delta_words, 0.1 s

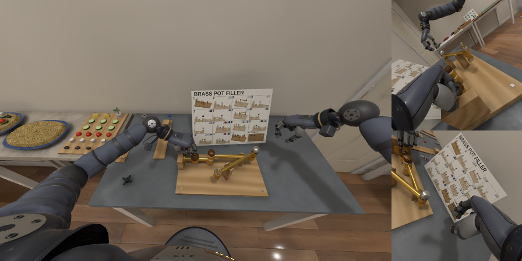R 374 428 357, 0 100 0, -58 0 81, 22, tips 15 28 124, 23 66 126, 7 65 125, -10 40 66, -22 39 60. L -27 524 326, 30 94 -13, -94 32 14, 0, tips 22 -47 79, 18 -44 123, 7 -44 74, -10 -40 66, -23 -39 60. Base. Camera 611, 0 73 68, 100 0 0

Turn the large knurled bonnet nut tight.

R left 1 down 1 away 3 tipaway 0t500500500i500500500m500500500r500500500l500500500 L right 10 down 7 away 18 tipaway 0t499503502i499498501m500500500r500500500l501500500 B500500500
